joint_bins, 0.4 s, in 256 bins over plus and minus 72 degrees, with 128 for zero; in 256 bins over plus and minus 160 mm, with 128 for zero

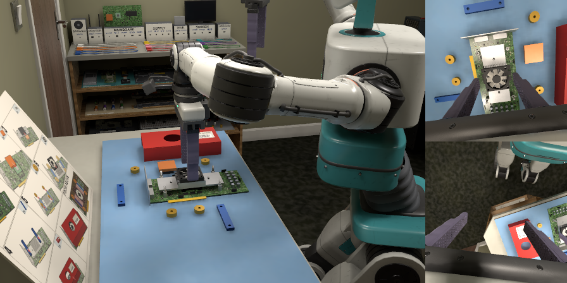R joints 145 38 -106 106 -44 98 -115, 339 -155 1126, 0 0 -100, 0 100 0, 128. L joints 111 49 -105 111 -77 86 88, 423 210 922, 1 0 -100, 46 -89 0, 75. Torso joints 298. Base. Camera 137 1061 1393, 24 -88 -41, -97 -26 0

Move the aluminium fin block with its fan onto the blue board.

128 128 128 128 128 128 128 255 126 128 127 129 126 126 129 150 128 128 128 128
